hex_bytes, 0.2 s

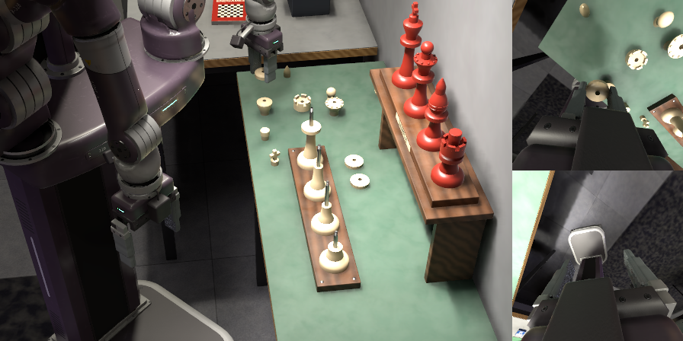R -198 961 911, 0 100 0, -64 0 -77, 94. L -6 1068 1561, 1 100 2, 66 1 -75, 41. Base. Camera 1163, -1 66 75, 100 2 0

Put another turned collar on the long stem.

8008048018008008000006B49D069A809802851A12800800800
